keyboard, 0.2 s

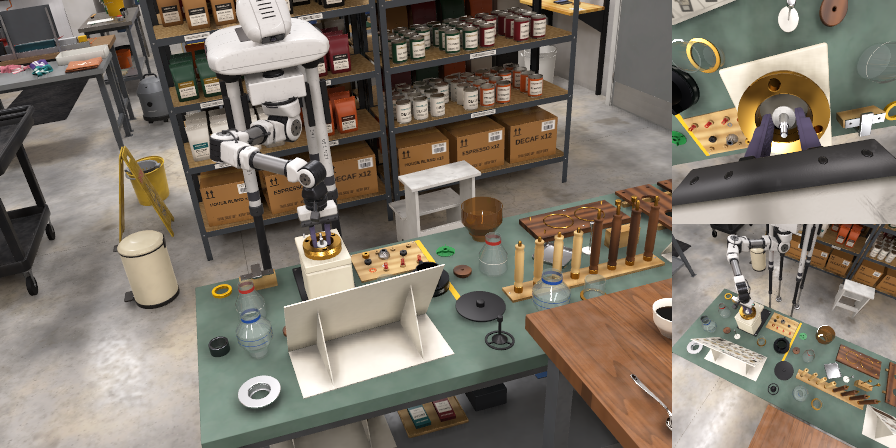R -153 906 1552, -1 100 2, -97 -1 -23, 31. Base. Camera 1117, -6 48 88, 99 12 0

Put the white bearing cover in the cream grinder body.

> f11 x31
